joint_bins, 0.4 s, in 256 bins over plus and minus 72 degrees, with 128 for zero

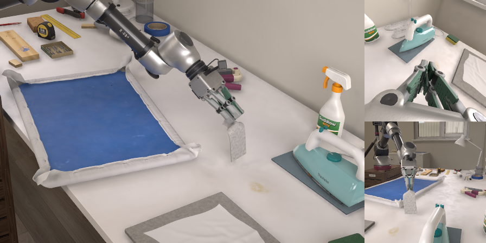R joints 45 59 71 -94 16 -73, 869 -779 158, 33 -72 -61, -91 -41 0, 4. Camera -109 -1913 998, 50 70 -51, 83 -56 4

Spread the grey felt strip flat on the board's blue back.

128 128 128 128 128 128 0
